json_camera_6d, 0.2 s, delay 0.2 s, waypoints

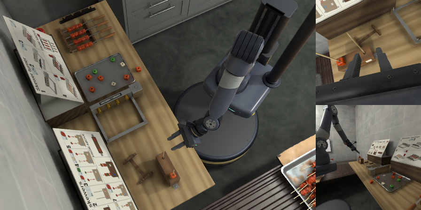R 63 166 1486, -69 49 53, -33 -87 37, 37. Base. Camera 1621, 2 -39 -92
{"arm": {"position": [0.063, 0.166, 1.486], "rotation": [-0.640, -0.080, -0.764, -0.328, -0.871, 0.366], "gripper": 0.037}, "base": [0.000, 0.000, 0.000]}

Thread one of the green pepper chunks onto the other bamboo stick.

{"arm": {"position": [0.033, 0.123, 1.496], "rotation": [-0.661, -0.147, -0.736, -0.222, -0.898, 0.379], "gripper": 0.037}, "base": [0.000, 0.000, 0.000]}
